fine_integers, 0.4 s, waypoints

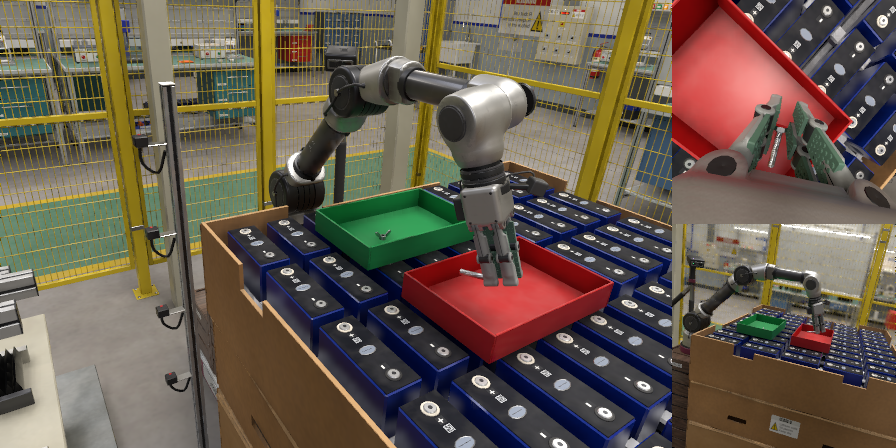R 995 -109 295, 32 16 -94, 45 -89 0, 18. Camera 1410 -701 678, -76 50 -42, 54 84 4
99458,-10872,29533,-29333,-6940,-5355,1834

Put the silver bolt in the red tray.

100217,-8398,25061,-29543,-5972,-5749,128
